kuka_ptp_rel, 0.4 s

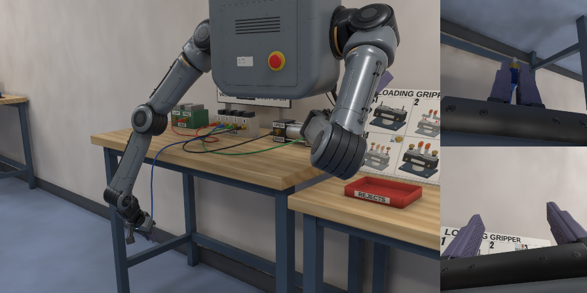R joints -49 7 -42 139 38 51 127, 266 -178 1109, 75 -34 57, -59 -74 32, 94. L joints -23 43 -81 31 55 4 107, 26 591 519, 60 14 -79, -23 97 0, 14. Torso joints 406. Base. Camera -1043 -644 1230, 76 62 -22, 62 -78 -4

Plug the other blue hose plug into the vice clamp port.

R: PTP_REL {A1 0.01, A2 -0.09, A3 0.07, A4 -0.22, A5 0.05, A6 0.11, A7 0.19}
L: PTP_REL {A1 0.78, A2 7.12, A3 -8.11, A4 7.82, A5 0.69, A6 -1.88, A7 -1.57}
L: GRIP(0.0)
SET_torso({t1 1.2})
